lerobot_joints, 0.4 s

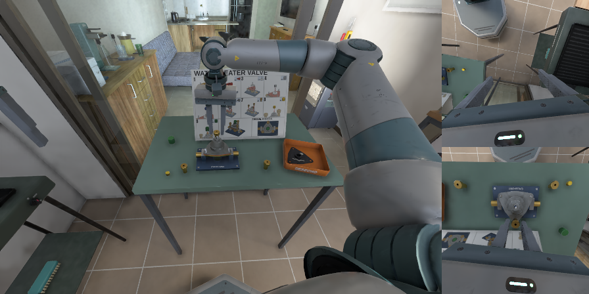R joints 107 40 -96 104 -76 91 -89, 587 -200 108, 0 0 -100, 45 89 0, 32. L joints 131 50 -109 103 117 -97 50, 542 315 236, 0 0 -100, 0 100 0, 128. Torso joints 577. Camera 132 -31 468, 68 -28 -68, -38 -93 0
{"right_j1.pos": 107.1, "right_j2.pos": 39.7, "right_j3.pos": -96.1, "right_j4.pos": 104.2, "right_j5.pos": -76.4, "right_j6.pos": 91.4, "right_j7.pos": -89.1, "right_grip.pos": 25, "left_j1.pos": 131.0, "left_j2.pos": 50.4, "left_j3.pos": -109.4, "left_j4.pos": 102.9, "left_j5.pos": 117.4, "left_j6.pos": -97.3, "left_j7.pos": 49.8, "left_grip.pos": 100, "t1.pos": 577.2}

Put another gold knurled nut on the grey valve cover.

{"right_j1.pos": 108.3, "right_j2.pos": 39.4, "right_j3.pos": -95.4, "right_j4.pos": 103.5, "right_j5.pos": -75.0, "right_j6.pos": 92.8, "right_j7.pos": -89.0, "right_grip.pos": 25, "left_j1.pos": 131.0, "left_j2.pos": 50.4, "left_j3.pos": -109.4, "left_j4.pos": 102.9, "left_j5.pos": 117.4, "left_j6.pos": -97.3, "left_j7.pos": 49.8, "left_grip.pos": 100, "t1.pos": 577.1}
